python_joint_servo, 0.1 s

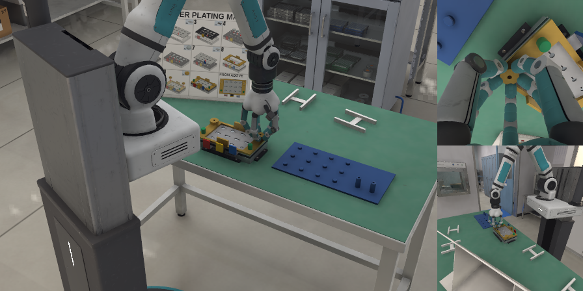R joints 0 27 128 0 24 -98, 460 1 55, 0 0 -100, -13 99 0, 22, tips 0 -19 146, 16 -6 146, 11 15 146, -11 16 146, -19 -5 147. Torso joints 715. Base. Camera -474 -977 919, 52 65 -56, 78 -63 -1
arm.servo_j([0.002, 0.473, 2.242, 0.005, 0.425, -1.706])
arm.gripper.move(0.022)
arm.move_thumb(0.000, -0.019, 0.146)
arm.move_index(0.016, -0.006, 0.146)
arm.move_middle(0.011, 0.015, 0.146)
arm.move_ring(-0.011, 0.016, 0.146)
arm.move_little(-0.019, -0.005, 0.147)
torso.move(0.715)
base.move(0.000, 0.000, 0.000)

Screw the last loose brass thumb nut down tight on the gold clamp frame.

arm.servo_j([0.004, 0.472, 2.243, 0.014, 0.424, -1.254])
arm.gripper.move(0.007)
arm.move_thumb(0.000, -0.010, 0.141)
arm.move_index(0.003, 0.000, 0.138)
arm.move_middle(0.002, 0.004, 0.139)
arm.move_ring(-0.004, 0.002, 0.138)
arm.move_little(-0.001, -0.002, 0.138)
